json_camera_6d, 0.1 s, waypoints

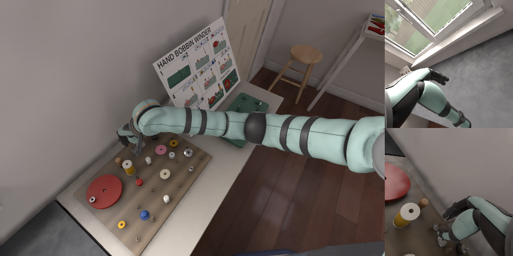R -201 54 638, -3 60 80, -90 -36 24, 23, tips 13 22 105, 20 57 106, 6 57 106. L -120 418 47, -3 61 79, 100 -5 7, 81, tips 13 10 103, 18 -89 104, 3 -90 105. Base. Camera 612, 3 -61 -79
{"right": {"position": [-0.201, 0.054, 0.638], "rotation": [-0.427, 0.715, -0.554, -0.904, -0.356, 0.237], "gripper": 0.023, "thumb": [0.013, 0.022, 0.105], "index": [0.020, 0.057, 0.106], "middle": [0.006, 0.057, 0.106]}, "left": {"position": [-0.120, 0.418, 0.047], "rotation": [-0.079, -0.793, 0.605, 0.997, -0.047, 0.068], "gripper": 0.081, "thumb": [0.013, 0.010, 0.103], "index": [0.018, -0.089, 0.104], "middle": [0.003, -0.090, 0.105]}, "base": [0.000, 0.000, 0.000]}

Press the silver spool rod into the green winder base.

{"right": {"position": [-0.203, 0.072, 0.660], "rotation": [-0.427, 0.715, -0.554, -0.904, -0.356, 0.237], "gripper": 0.023, "thumb": [0.013, 0.022, 0.105], "index": [0.020, 0.057, 0.106], "middle": [0.005, 0.057, 0.106]}, "left": {"position": [-0.120, 0.418, 0.047], "rotation": [-0.079, -0.793, 0.604, 0.997, -0.047, 0.069], "gripper": 0.081, "thumb": [0.013, 0.010, 0.103], "index": [0.018, -0.089, 0.104], "middle": [0.003, -0.090, 0.105]}, "base": [0.000, 0.000, 0.000]}
